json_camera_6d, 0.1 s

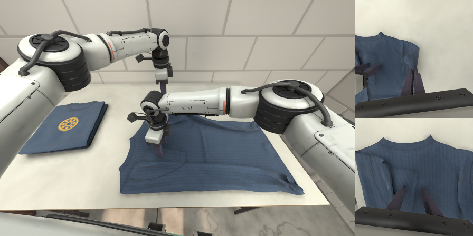R -71 137 539, 0 70 72, 20 -70 68, 52. L -66 -97 602, 0 70 71, -7 -71 70, 4. Base. Head 8 46. Camera 502, 0 -70 -72
{"right": {"position": [-0.071, 0.137, 0.539], "rotation": [-0.980, -0.146, 0.138, 0.201, -0.702, 0.684], "gripper": 0.052}, "left": {"position": [-0.066, -0.097, 0.602], "rotation": [-0.997, 0.051, -0.050, -0.071, -0.712, 0.698], "gripper": 0.004}, "base": [0.000, 0.000, 0.000], "head": [0.141, 0.799]}

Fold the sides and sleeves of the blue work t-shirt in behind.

{"right": {"position": [-0.072, 0.139, 0.537], "rotation": [-0.980, -0.146, 0.138, 0.201, -0.702, 0.684], "gripper": 0.032}, "left": {"position": [-0.066, -0.098, 0.602], "rotation": [-0.998, 0.050, -0.048, -0.069, -0.713, 0.698], "gripper": 0.000}, "base": [0.000, 0.000, 0.000], "head": [0.142, 0.799]}
